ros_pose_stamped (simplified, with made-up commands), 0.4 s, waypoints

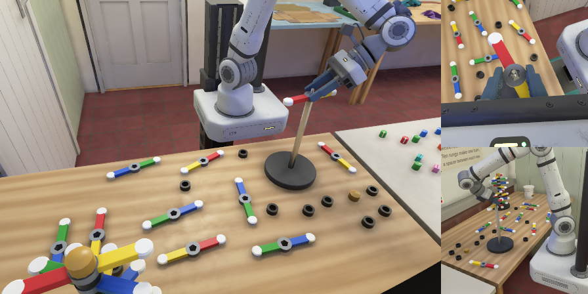R 420 72 1178, -19 -68 -71, -96 27 0, 35. Base. Camera 983 -379 1522, -73 26 -63, 30 95 5
pose: {position: {x: 0.4204, y: 0.0718, z: 1.1783}, orientation: {x: 0.559, y: -0.735, z: 0.231, w: 0.305}}
gripper: {position: 0.0345}
base: {forward: 0.0000, left: 0.0000, turn_left: 0.000}

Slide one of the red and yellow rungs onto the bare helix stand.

pose: {position: {x: 0.4207, y: 0.0715, z: 1.0331}, orientation: {x: 0.559, y: -0.735, z: 0.231, w: 0.305}}
gripper: {position: 0.0298}
